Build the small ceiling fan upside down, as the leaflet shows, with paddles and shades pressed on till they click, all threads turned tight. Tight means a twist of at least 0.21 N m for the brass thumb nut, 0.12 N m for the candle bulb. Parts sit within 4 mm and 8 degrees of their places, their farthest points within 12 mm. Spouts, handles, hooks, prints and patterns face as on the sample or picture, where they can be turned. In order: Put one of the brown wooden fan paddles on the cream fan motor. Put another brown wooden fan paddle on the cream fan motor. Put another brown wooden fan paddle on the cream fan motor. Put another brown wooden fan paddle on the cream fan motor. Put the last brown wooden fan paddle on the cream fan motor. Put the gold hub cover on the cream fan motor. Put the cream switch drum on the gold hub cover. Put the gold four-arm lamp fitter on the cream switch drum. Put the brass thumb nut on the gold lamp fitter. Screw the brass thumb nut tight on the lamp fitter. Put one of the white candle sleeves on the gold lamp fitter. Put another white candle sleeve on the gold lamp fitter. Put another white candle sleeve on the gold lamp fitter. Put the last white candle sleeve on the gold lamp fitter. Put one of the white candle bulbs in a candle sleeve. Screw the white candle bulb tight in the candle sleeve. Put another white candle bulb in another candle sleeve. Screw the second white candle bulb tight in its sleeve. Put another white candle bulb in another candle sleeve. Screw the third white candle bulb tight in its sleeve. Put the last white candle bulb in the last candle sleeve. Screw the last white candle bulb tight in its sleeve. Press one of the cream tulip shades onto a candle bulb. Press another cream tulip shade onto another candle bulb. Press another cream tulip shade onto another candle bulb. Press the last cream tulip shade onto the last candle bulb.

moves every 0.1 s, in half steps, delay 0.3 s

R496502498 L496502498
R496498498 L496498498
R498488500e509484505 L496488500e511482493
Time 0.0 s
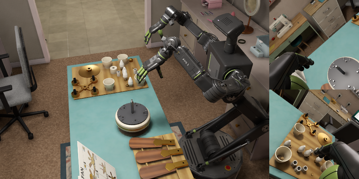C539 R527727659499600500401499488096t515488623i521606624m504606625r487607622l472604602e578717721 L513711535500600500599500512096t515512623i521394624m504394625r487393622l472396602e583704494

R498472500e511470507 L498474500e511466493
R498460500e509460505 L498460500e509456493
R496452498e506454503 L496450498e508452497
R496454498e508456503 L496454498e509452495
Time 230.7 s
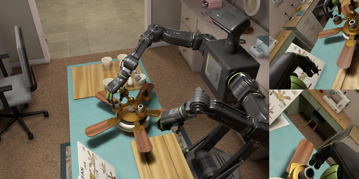C539 R468741531498600496414496449039t515520624i523574626m507574625r490541559l478540554e521686616 L530714447500600501592500461049t515485624i524422625m506421626r491460566l478461560e616694419

R512506606502500498500r500501503e539498601
R510510604r500500502e543504597
R512514604l501500501e550510596
R512516604r500499501e556512593
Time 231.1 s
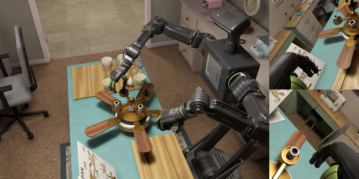C539 R471737553498600496414496449041t515519624i523575626m507575625r490541563l478539558e527685636 L530713447500600501592500461049t515485624i524422625m506421626r491460566l478461560e616694419

R512518604r500499501
R513520602
R513522602
R510522604502500498500
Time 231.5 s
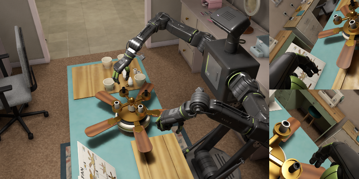C539 R475739575498600497414497449041t515519624i523575626m507575625r490541565l479539559e537688654 L530714447500600501592500461049t515485624i524422625m506421626r491460566l478461560e616694419

R510520604
R513520602
R513522602
R513524602
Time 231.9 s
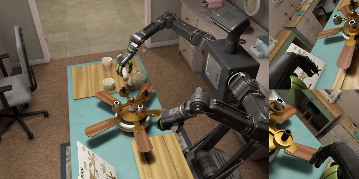C539 R478743598498600498414497449041t515519624i523575626m507575625r490540566l479539560e550695668 L530713447500600501592500461049t515485624i524422625m506421626r491460566l478461560e616694419

R512524604500500498500
R513524602
R513526602502500498500
R513530600
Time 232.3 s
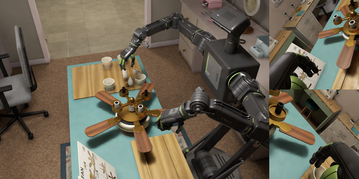C539 R481747617498600498414497449041t515519624i523575626m507575625r490540566l479539560e560700675 L530713447500600501592500461049t515485624i524422625m506421626r491460566l478461560e616694419

R511534600
R511536598
R512542594
R510548592
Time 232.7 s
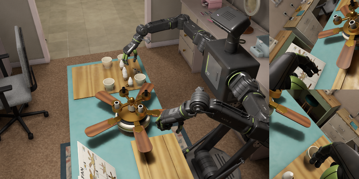C539 R485752640499600498414498449041t515519624i523575626m507575625r490540566l479539560e572704680 L530713447500600501592500461049t515485624i524422625m506421626r491460566l478461560e616694419

R510560588
R509568578
R507580559502500498500
R504584539
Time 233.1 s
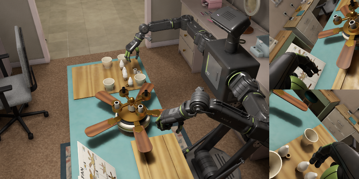C539 R488762663499600498414498449041t515519624i523575626m507575625r490540566l479539560e579707682 L530713447500600501592500461049t515485624i524422625m506421626r491460566l478461560e616694419

R500570520
R497548508
R498526500
hold
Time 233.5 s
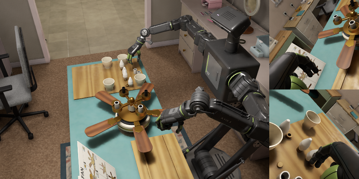C539 R490777674500600499414499449041t515519624i523575626m507575625r490540566l479539560e577707682 L530713447500600501592500461049t515485624i524422625m506421626r491460566l478461560e616694419

hold
hold
R496518498
R496536496
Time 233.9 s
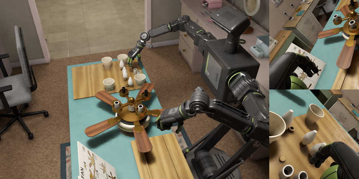C539 R490783675500600499414499449041t515519624i523575626m507575625r490540566l479539560e575708681 L530713447500600501592500461049t515485624i524422625m506421626r491460566l478461560e616694419

R496544498
R496544500502500502500
R498536500
R500526500500500500500
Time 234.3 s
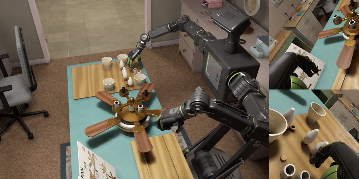C539 R490788674500600499414499449041t515519624i523575626m507575625r490540566l479539560e572708680 L530713447500600501592500461049t515485624i524422625m506421626r491460566l478461560e616694419

R498516500
hold
hold
hold
